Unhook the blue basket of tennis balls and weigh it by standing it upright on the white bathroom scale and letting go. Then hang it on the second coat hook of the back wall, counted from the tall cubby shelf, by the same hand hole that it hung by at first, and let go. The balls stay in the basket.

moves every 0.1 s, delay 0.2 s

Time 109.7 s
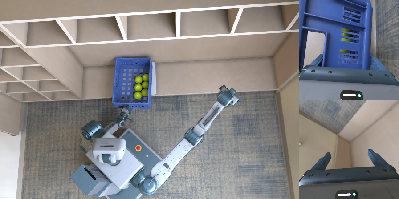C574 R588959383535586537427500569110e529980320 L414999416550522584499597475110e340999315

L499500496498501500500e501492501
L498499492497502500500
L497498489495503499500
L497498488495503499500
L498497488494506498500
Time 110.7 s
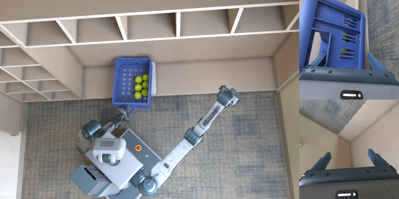C574 R588959383535586537427500569110e529979320 L413999408563529572499593464110e332999314

L480489476499505498500
L477488475
L475488475502501499500
L475488475503500500500
L478490479504499500500
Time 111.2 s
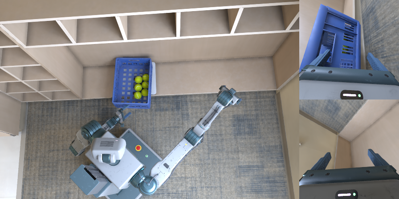C574 R588959383535586537427500569110e529979320 L405999398570529566498592462110e322999310

L483492484
L490495491
hold
hold
hold
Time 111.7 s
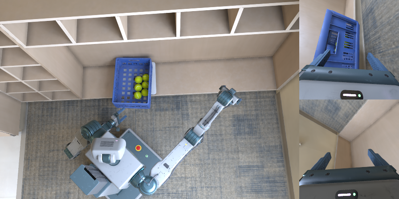C574 R588959383535586537427500569110e529979320 L399999392569526567498594465110e316999305

hold
hold
hold
L500501500
L500503500
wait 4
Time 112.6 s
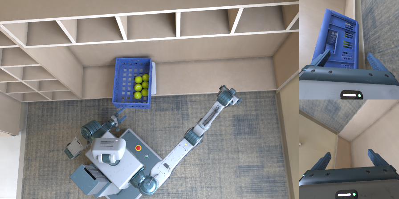C574 R588959383535586537427500569110e529979320 L398999392569526567498594465110e317999305

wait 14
L505500504e508499505
L511501510499501500500
L518502517498502500500
L522504521497502500500
L524505523
L524506523499499500500
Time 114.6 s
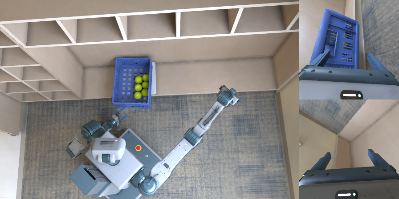C574 R588959383535586537427500569110e529979320 L403999396570527566498593464110e321999309

L523507523
L520508522500496501500
L514506520502492503500
L507505517503487505500
L501503514504483506500
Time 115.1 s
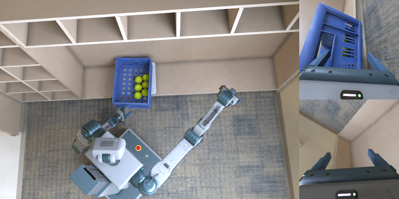C574 R588959383535586537427500569110e529979320 L412999406569528567498593463110e331999315

L498503513505482506500
L496503514507482506500
L496502516510483505500
L495501517512484505500
L495499517514486504500
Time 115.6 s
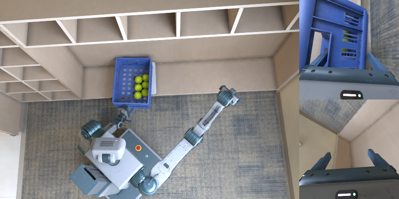C574 R588959383535586537427500569110e529979320 L413999412549527583499595470110e341999313

L496497515515489502500
L498495513515492501500
L499494511515495500500
L499493509513496500500
L499495506509497499500
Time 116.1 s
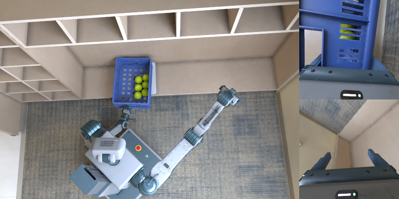C574 R589959383535586537427500569110e529979320 L411999419533510594499599490110e351999317

hold
hold
hold
hold
L500499499500500500460
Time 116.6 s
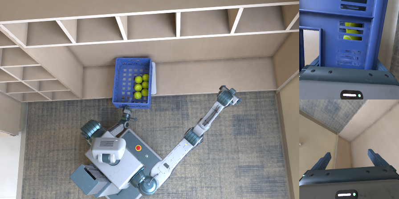C574 R589959383535586537427500569110e529979320 L411999421530500596500600500110e354999320

L500499499500500500460
L500499499500500500460
L500499500500500500460
L500499500500500500490
L500499500501500500490
L500499500501500500490
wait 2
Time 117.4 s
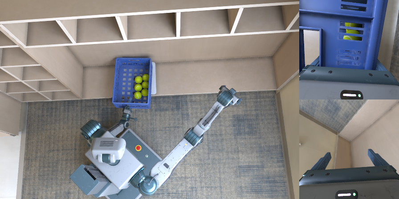C574 R589959383535586537427500569110e529979320 L411999421530500596500600500108e354999320

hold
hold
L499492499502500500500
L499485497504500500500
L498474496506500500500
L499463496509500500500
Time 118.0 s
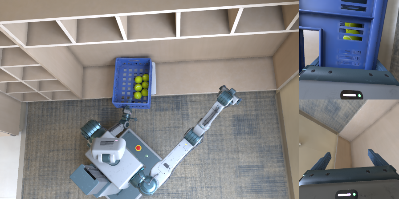C574 R589959383535586537427500569110e529979320 L411999420530501595500600499108e353999319

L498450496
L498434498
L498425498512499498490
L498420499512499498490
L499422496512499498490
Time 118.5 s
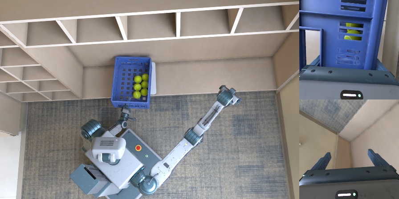C574 R588959383535586537427500569110e529979320 L410999418531503595498600498110e343999309

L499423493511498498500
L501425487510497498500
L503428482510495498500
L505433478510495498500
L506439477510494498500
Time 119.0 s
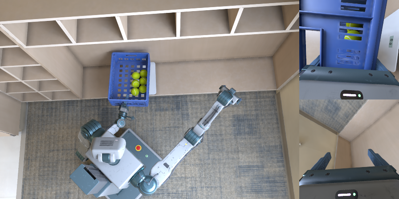C574 R588959383535586537427500569110e529979320 L411999413528501596498600500110e336999298

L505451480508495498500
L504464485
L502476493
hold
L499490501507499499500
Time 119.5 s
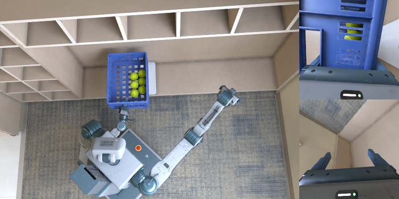C574 R589959383535586537427500569110e529979320 L413999405523499597499600502110e342999284

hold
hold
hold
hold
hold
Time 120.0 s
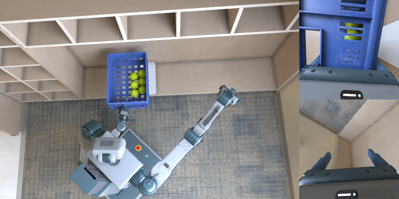C574 R588959383535586537427500569110e529979320 L413999405523499597499600501110e342999284

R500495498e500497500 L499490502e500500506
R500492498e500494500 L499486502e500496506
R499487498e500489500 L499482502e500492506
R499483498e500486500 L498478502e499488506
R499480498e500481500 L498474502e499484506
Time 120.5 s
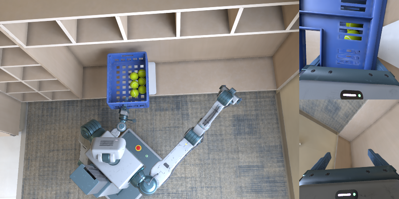C574 R589957383535586537427500569110e529977320 L414999405523499597499600501110e342999284

R499476498e500477500 L498470502510499499500e500480506
R499472498e500474500 L498466501512499499500e500477505
R500468498e500470500 L499463501512499498500e500475505
R500465498e501467501 L499460501509500499500e499474503
R500466498e501468501 L499461501e499473502
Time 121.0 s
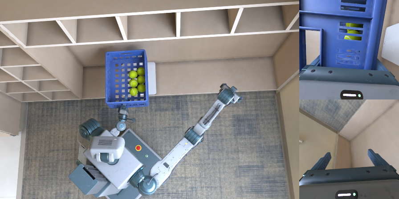C574 R588947383535586537427500569110e529968320 L413999405522494597500600506110e343999284

R499467498e500470500 L498462501509499499500e499474503
R499468498e500470500 L498463502511499499500e500474504
R499469498e500471500 L499465502e500474504
R500469498e500470500 L499464502e499473503
R500469498e500471500 L499464501e499472503
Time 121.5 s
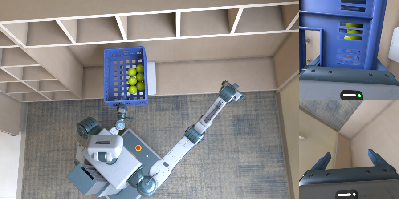C574 R588934383535586537427500569110e529955320 L413999405522492597500600508110e343999284

R500469498e500471500 L498463502e499473503
R499469498e500471500 L498464502e500473503
R499469498e500471500 L498464502e499473503
R499469498e500470500 L499463501e499472502
R499468498e500470500 L498462501e499472502
